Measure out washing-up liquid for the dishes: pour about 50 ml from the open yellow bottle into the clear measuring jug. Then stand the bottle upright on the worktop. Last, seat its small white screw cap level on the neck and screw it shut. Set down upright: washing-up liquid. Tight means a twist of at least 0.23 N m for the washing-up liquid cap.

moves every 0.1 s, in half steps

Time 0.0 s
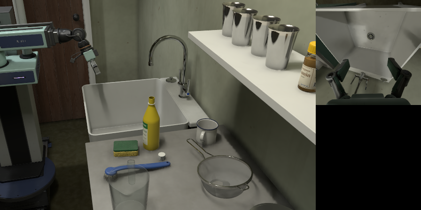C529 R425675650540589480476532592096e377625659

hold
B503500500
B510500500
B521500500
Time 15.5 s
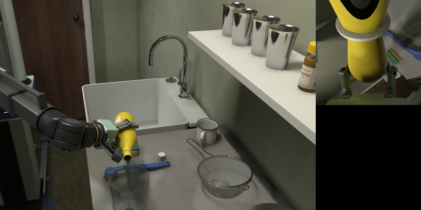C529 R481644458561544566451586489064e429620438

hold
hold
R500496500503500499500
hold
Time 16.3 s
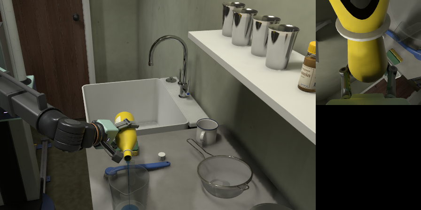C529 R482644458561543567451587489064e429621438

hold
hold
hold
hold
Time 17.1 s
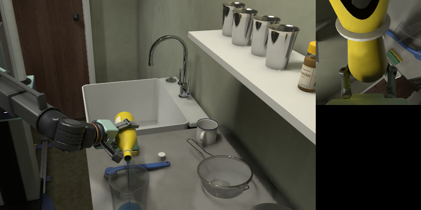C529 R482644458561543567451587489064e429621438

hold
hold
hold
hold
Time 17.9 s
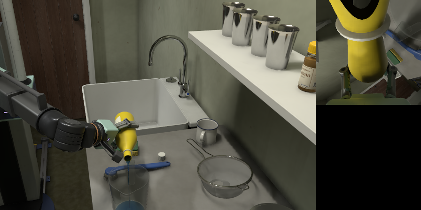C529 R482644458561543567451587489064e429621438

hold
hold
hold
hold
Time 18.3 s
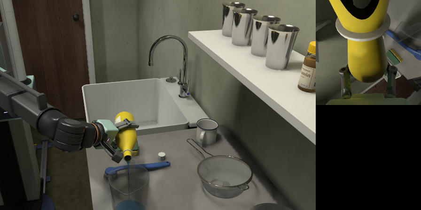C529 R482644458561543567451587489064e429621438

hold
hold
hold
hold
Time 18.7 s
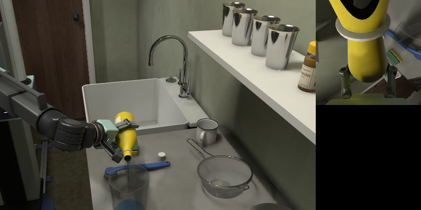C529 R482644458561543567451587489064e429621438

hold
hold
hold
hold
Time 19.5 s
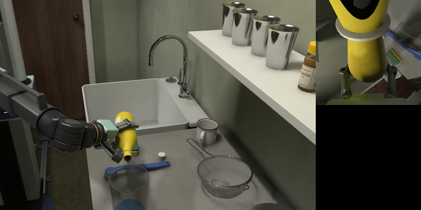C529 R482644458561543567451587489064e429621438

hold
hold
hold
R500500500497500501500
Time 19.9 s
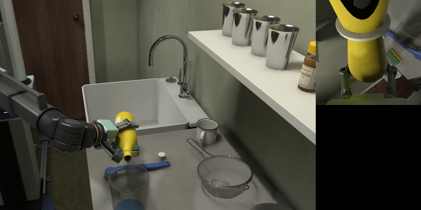C529 R482644458561543567451587489064e429621438

R499510502487500500500
R499522504475500497500
R497530508463500495500
R496530511457500495500
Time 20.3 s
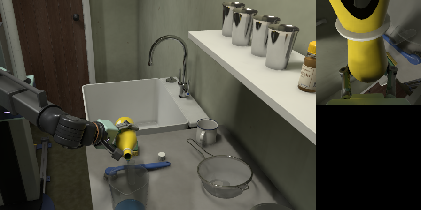C529 R481647459562551560453585477064e429620441

R496520516455500494500
R495510519455500494500
R496496516455500494500
R498488512455500494500
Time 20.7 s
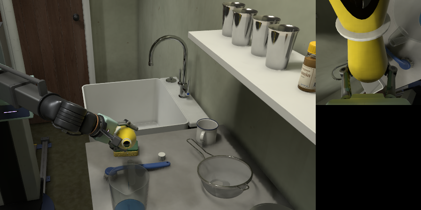C529 R481649461564563544456577454064e426617452

R499482508455500494500
R499480508457500495500
R497480514457500495500
R499484519457500495500
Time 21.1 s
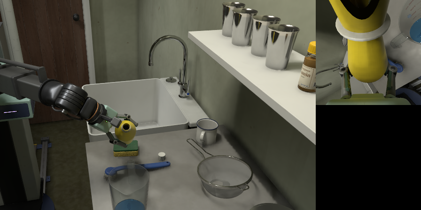C529 R481646463566570527458564436064e425610462

R506490517456504497500
R519496511456510499500
R532506501458514499500
R543512492459518502500
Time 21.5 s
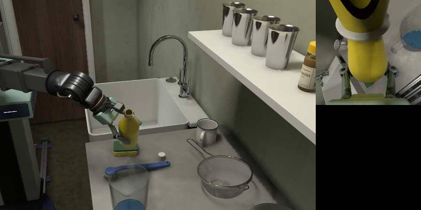C529 R485647465567574501453543423064e427609478

R552516485463522503500
R558518481463526503500
R561520480463526503500
R561520478463526503500
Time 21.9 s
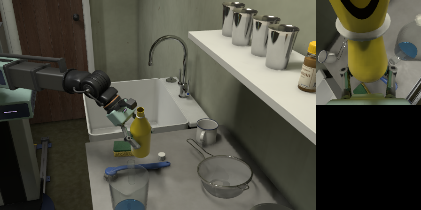C529 R494650462564573477442527423064e435611486

R561520478464526504500
R561524480464526504500
R560530482465526502500
R556540482465524502500
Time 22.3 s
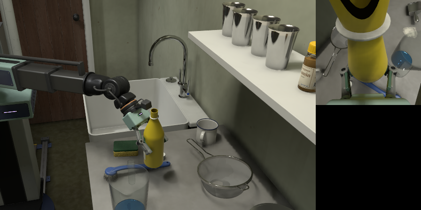C529 R505655458558567453431509429064e448618494

R547558483471522502500
R536570488478516503500
R522574493487510502500
R510568497
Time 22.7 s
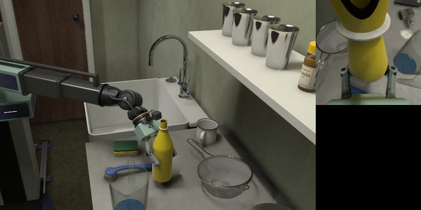C529 R511667456552560440425500434064e458631499

R501554498
R498540499
R497524501
hold
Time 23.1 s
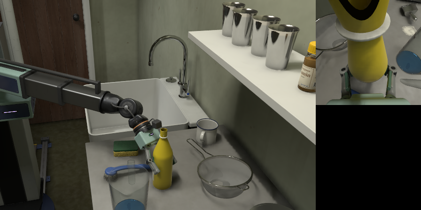C529 R511673456552560439424500435064e458638500

hold
hold
hold
hold
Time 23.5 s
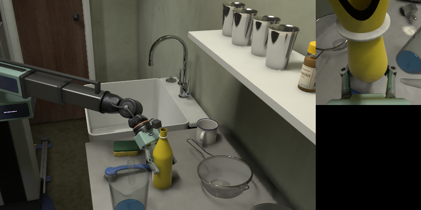C529 R511673456552560440424500435064e458638500

hold
hold
hold
hold
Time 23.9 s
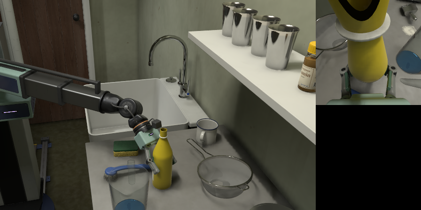C529 R511673456552560440424500435064e458638500

hold
hold
hold
hold
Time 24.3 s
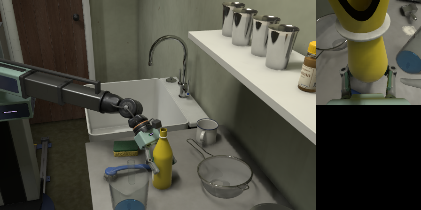C529 R511673456552560440424500435064e458638500

hold
hold
hold
hold
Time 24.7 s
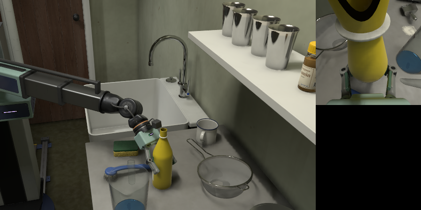C529 R511673456552560440424500435064e458638500

hold
hold
hold
hold
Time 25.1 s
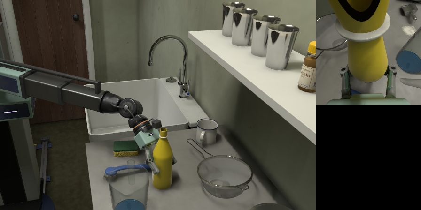C529 R511673456552560440424500435064e458638500

hold
hold
hold
hold
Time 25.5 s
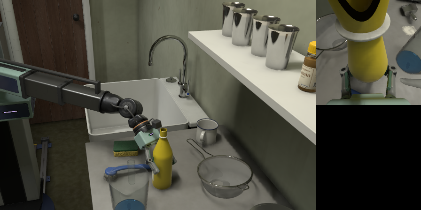C529 R511673456552560440424500435064e458638500

hold
hold
hold
hold
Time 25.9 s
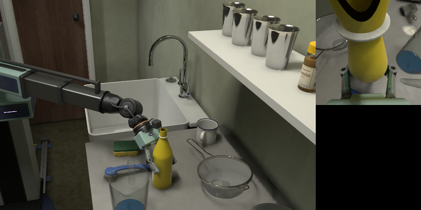C529 R511673456552560440424500435064e458638500

hold
hold
R500476500
R498448499502500501500
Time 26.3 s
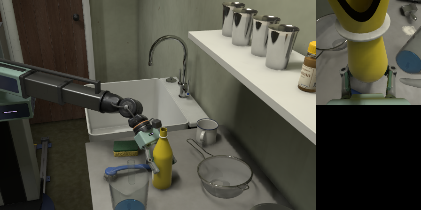C529 R511670456552561440424500435064e458635500

R486412503509494499500
R471398511518488498500
R454408515527482497500
R444430520532476495500
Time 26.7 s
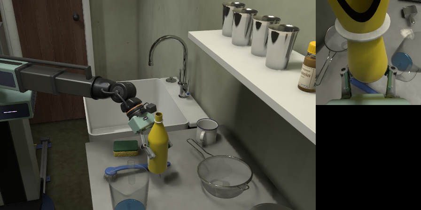C529 R506656458556566450429508430064e453622497

R439454522536474494500
R436466523538472495500
R436472523538472495500
R436474523538472495500
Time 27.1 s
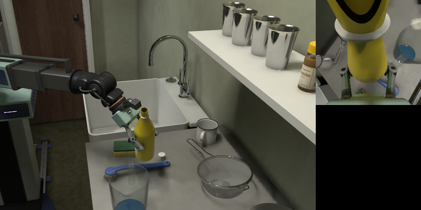C529 R495651461564573476441526423064e438613489

R436474523538472495500
R437476522540474495500
R443478515542476496500
R450484509543478499500
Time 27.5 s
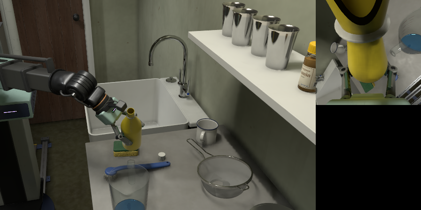C529 R485647465568573503454546424064e427609479

R465492498545484499500
R478502490546490502500
R491510484547494505500
R498514482547498505500
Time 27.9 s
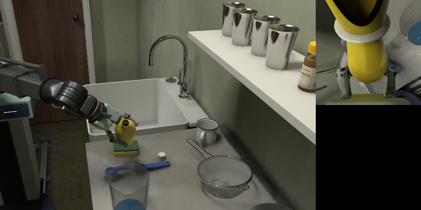C529 R481647463566570527458564436064e424610466

R501516485547500506500
R500516489547500506500
R499514491547500506500
R500508487547500506500
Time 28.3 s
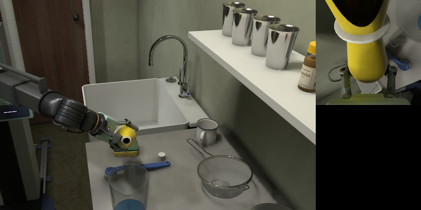C529 R481650461564562545455578456064e426616454

R501500481545500506500
R503492480543500505500
R502482484538500506500
R500476489535500504500
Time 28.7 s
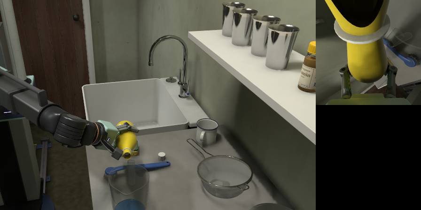C529 R482649458562551559453585476064e428621443

R499474496528500504500
R500476500523500502500
R499478502516500502500
R499482502515500501500
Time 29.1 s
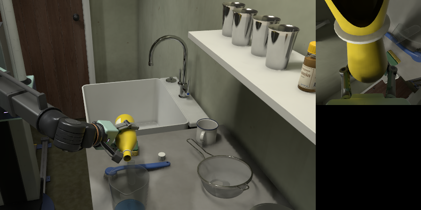C529 R482645458561544566451586487064e429621439

R500486500510500502500
R500490500508500501500
R500492500
R498494499
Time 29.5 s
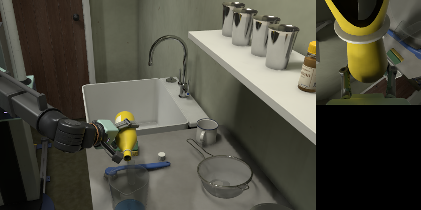C529 R482643458561542567451587491064e429621438

hold
hold
hold
hold
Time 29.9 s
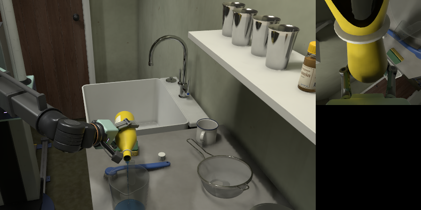C529 R481643458561542568451587491064e429621437

hold
hold
hold
hold
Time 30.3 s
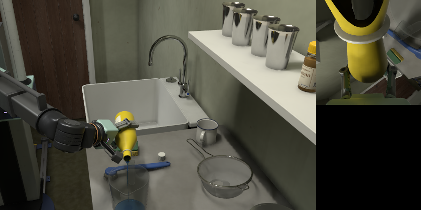C529 R481643458561542567451587491064e429621437

hold
hold
hold
hold
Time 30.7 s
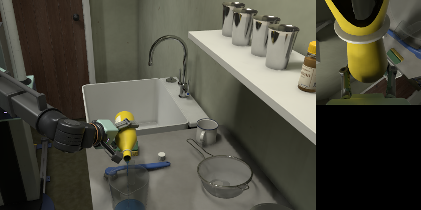C529 R481643458561542567451587491064e429621437

hold
hold
hold
hold
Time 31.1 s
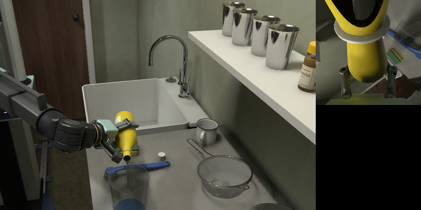C529 R481643458561542567451587491064e429621437

hold
hold
hold
hold
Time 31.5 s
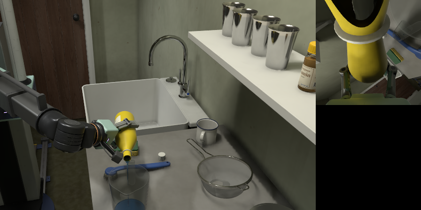C529 R481643458561542567451587491064e429621437

hold
hold
hold
hold
